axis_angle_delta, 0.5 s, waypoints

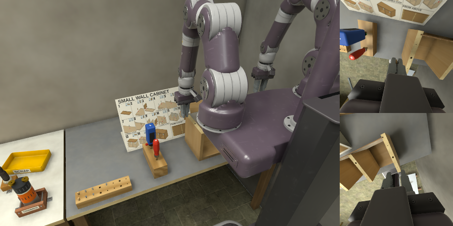R 381 -271 1122, -1 0 -100, -20 -98 0, 26. L 406 136 1064, 0 2 -100, 2 -100 -2, 6. Base. Camera -357 499 1659, 77 -29 -57, -36 -93 -2

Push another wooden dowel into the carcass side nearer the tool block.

right position: 0.0 -0.1 0.0; rotation: 0.99 0.12 0.00 0.1
left position: 0.8 -5.4 -1.6; rotation: -0.97 -0.22 0.02 0.8; gripper: 0.0
base: 0.0 0.0 0.0
